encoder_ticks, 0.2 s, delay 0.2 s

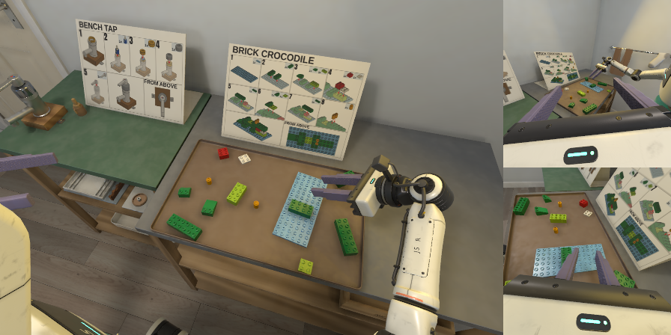R joints 61 27 -29 54 -92 87 -66, 639 -167 87, 17 75 -64, 97 -22 0, 41. L joints -37 33 75 129 -43 77 -32, 288 335 265, 66 -75 -7, -71 -65 29, 128. Torso joints 260. Base. Camera 206 -178 692, 54 27 -80, 44 -90 -1
2741,2359,1714,2667,996,3040,1297,41,1625,2421,2903,3520,1563,2929,1684,128,260,0,0,2048

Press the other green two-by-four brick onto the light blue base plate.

2801,2332,1702,2509,927,2890,1356,79,1625,2421,2903,3520,1563,2929,1684,128,260,0,0,2048
